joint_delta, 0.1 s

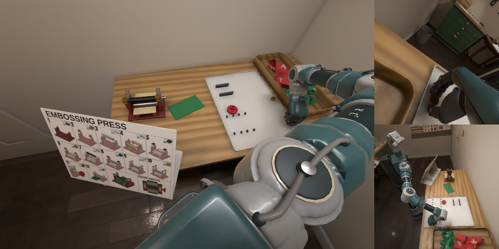R joints 89 100 -123 62 99 -97 167, 113 -678 819, 0 0 -100, -88 47 0, 20, tips 15 26 125, 25 62 126, 7 61 125, -10 40 66, -21 39 60. Torso joints 678. Base. Head -36 58. Camera 106 -47 1385, 43 -31 -85, -59 -80 0

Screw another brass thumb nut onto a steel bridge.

R501501502499501498497486t501502499i499498499m500496500r500499499l501500499
